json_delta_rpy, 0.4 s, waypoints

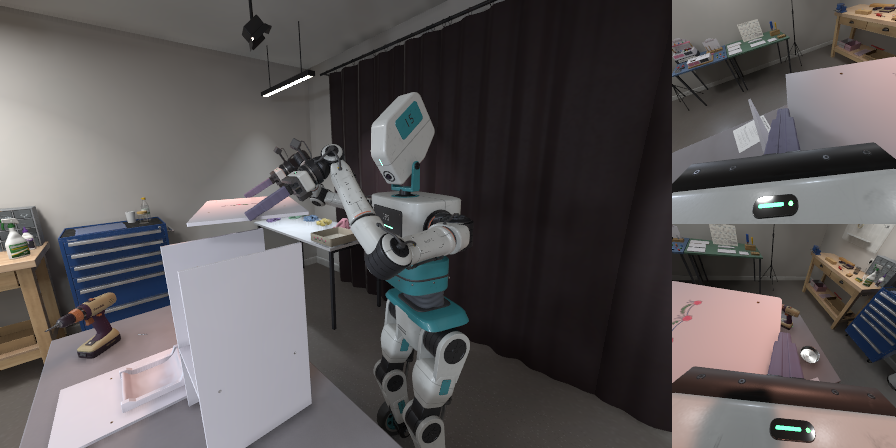R 610 -271 583, 86 -8 -50, -7 -100 4, 0. L 619 163 581, 87 3 -50, 2 -100 -3, 0. Base. Camera 643 883 703, -32 -92 -22, -94 33 -3

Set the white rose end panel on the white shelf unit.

{"right": {"position": {"x": -2.4, "y": 23.9, "z": 3.7}, "rotation": {"roll": 1.6, "pitch": -0.9, "yaw": 3.8}}, "left": {"position": {"x": -3.9, "y": -22.5, "z": 4.1}, "rotation": {"roll": -1.7, "pitch": -0.8, "yaw": -3.7}}, "base": {"forward": 10.6, "left": 0.1, "turn_left": 3.1}}
